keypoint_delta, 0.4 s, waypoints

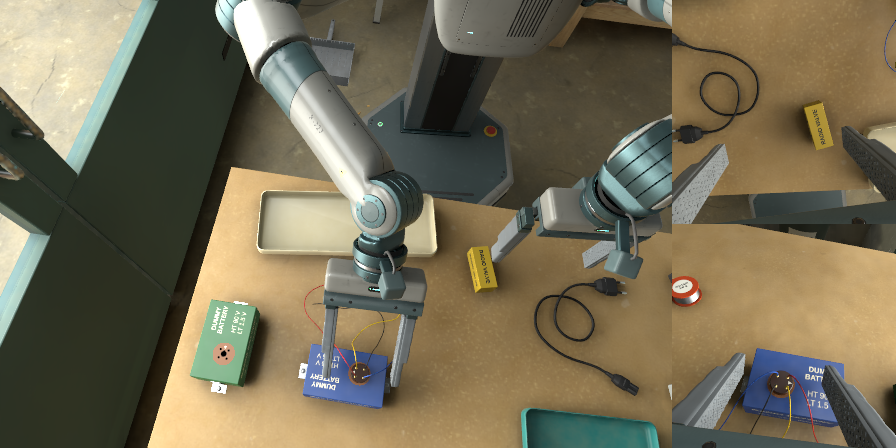R 51 684 77, -8 74 -67, -99 0 12, 87. L 327 636 238, 0 100 0, -100 0 6, 128. Camera 772, 2 91 41, 100 -2 0

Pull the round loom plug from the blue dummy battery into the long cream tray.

R500520501 L500500500500500500500500500
